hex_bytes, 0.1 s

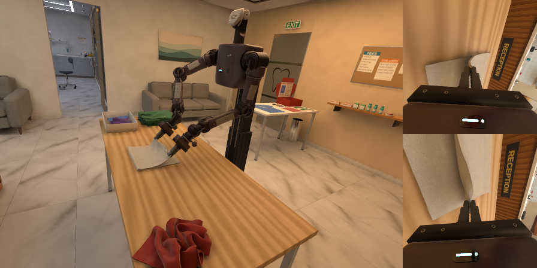R -261 556 1256, -62 68 -38, -58 -73 -35, 4. L -129 556 1034, -63 68 -39, -58 -74 -35, 4. Base. Camera 1423, 4 36 93, 99 -11 0

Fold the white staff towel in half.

7FD75E7EA800800800FFF80174F7EA800800800FD5800800800
